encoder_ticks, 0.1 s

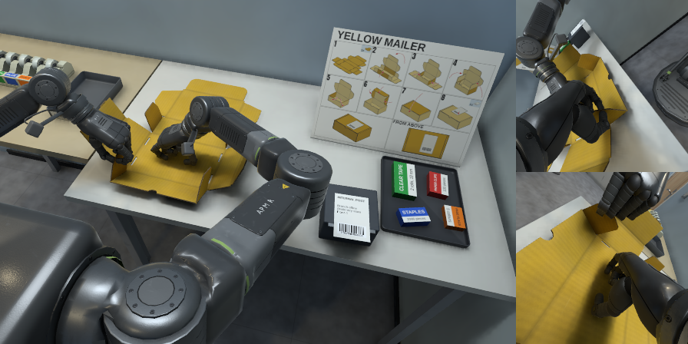R joints 77 24 -87 78 101 -53 -46, 504 -3 -1, 1 1 -100, 1 100 1, 27, tips 15 18 106, 16 76 107, 6 44 75, -10 40 66, -21 39 60. L joints 51 38 -45 106 84 -82 -38, 419 104 62, 0 0 -100, 0 100 0, 0, tips 19 -37 106, 20 -52 106, 6 -46 65, -10 -41 57, -22 -41 51. Torso joints 253. Base. Camera -53 -335 712, 63 12 -77, 22 -97 3
2919,2325,1058,2932,3194,1444,1526,27,15,18,106,16,76,107,6,44,75,-10,40,66,-21,39,60,2630,2480,1533,3256,3006,1116,1617,0,19,-37,106,20,-52,106,6,-46,65,-10,-41,57,-22,-41,51,253,0,0,2048

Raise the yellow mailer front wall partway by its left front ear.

2911,2324,1055,2928,3194,1444,1519,29,16,16,107,15,77,108,6,44,75,-10,41,66,-21,39,60,2655,2453,1529,3189,3007,1109,1582,0,20,-54,96,22,-39,98,6,-46,64,-11,-42,56,-21,-41,52,253,0,0,2048
